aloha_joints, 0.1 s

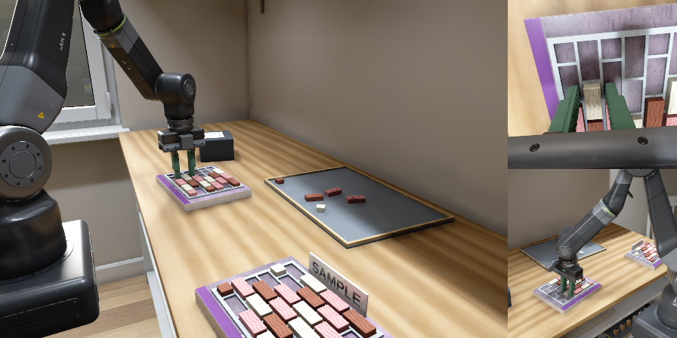R joints -41 37 102 0 41 -54, 418 222 39, 0 0 -100, 100 8 0, 28. Torso joints 394. Base. Camera 191 -702 370, 40 86 -32, 90 -43 -2
[-0.709, 0.644, 1.785, 0.001, 0.713, -0.940, 0.26, 0.394, 0.000, 0.000, 0.000]

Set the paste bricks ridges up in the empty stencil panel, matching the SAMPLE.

[-0.707, 0.637, 1.783, 0.001, 0.721, -0.942, 0.26, 0.394, 0.000, 0.000, 0.000]
